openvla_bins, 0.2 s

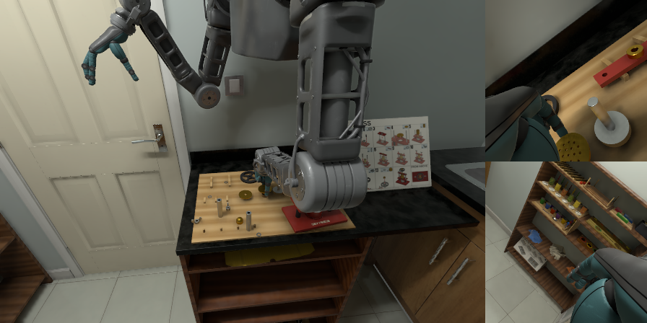R -382 -245 663, 2 86 52, -94 20 -29, 96, tips 15 -12 123, 21 106 124, 4 106 125, -13 107 122. L 91 106 906, 2 86 51, 10 50 -86, 34, tips 15 -12 124, 15 -79 126, 6 -44 71, -10 -41 63. Base. Camera 1465, -2 -86 -51

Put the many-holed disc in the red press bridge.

128 128 128 128 128 128 255 128 128 128 128 128 128 128 128 128 128 128 128 141 113 108 127 129 128 52 128 128 128 128 128 128 128 128 127 128 128 128 128 128 128
